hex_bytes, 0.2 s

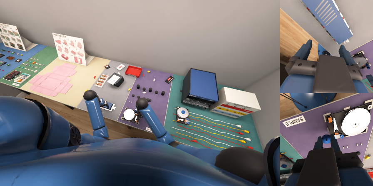R 13 751 249, 0 100 0, -92 0 39, 29. L -323 749 306, 0 100 0, 94 0 35, 94. Base. Camera 821, 0 85 53, 100 0 0

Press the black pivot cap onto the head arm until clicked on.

85AA3B80B8147FA637CA1800800800800800800000800800800
